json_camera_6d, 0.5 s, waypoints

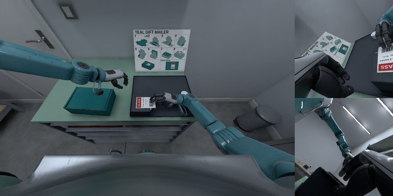R 36 25 585, -90 25 36, -44 -50 -75, 24, tips 15 28 125, 21 66 125, 4 66 125. L -138 -73 560, 15 43 89, -71 68 -20, 14, tips 15 -32 125, 21 -61 125, 4 -62 125. Base. Head 0 56. Camera 582, 0 -56 -83
{"right": {"position": [0.036, 0.025, 0.585], "rotation": [0.006, 0.833, -0.554, -0.439, -0.496, -0.750], "gripper": 0.024, "thumb": [0.015, 0.028, 0.125], "index": [0.021, 0.066, 0.125], "middle": [0.004, 0.066, 0.125]}, "left": {"position": [-0.138, -0.073, 0.560], "rotation": [0.691, 0.598, -0.406, -0.707, 0.677, -0.205], "gripper": 0.014, "thumb": [0.015, -0.032, 0.125], "index": [0.021, -0.061, 0.125], "middle": [0.004, -0.062, 0.125]}, "base": [0.000, 0.000, 0.000], "head": [0.001, 0.980]}

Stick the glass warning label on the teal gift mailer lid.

{"right": {"position": [0.036, 0.025, 0.585], "rotation": [0.005, 0.832, -0.555, -0.439, -0.496, -0.749], "gripper": 0.012, "thumb": [0.015, 0.034, 0.125], "index": [0.021, 0.061, 0.125], "middle": [0.004, 0.060, 0.125]}, "left": {"position": [-0.138, -0.073, 0.560], "rotation": [0.691, 0.598, -0.406, -0.707, 0.677, -0.205], "gripper": 0.014, "thumb": [0.015, -0.032, 0.125], "index": [0.021, -0.062, 0.125], "middle": [0.004, -0.062, 0.126]}, "base": [0.000, 0.000, 0.000], "head": [0.004, 0.978]}
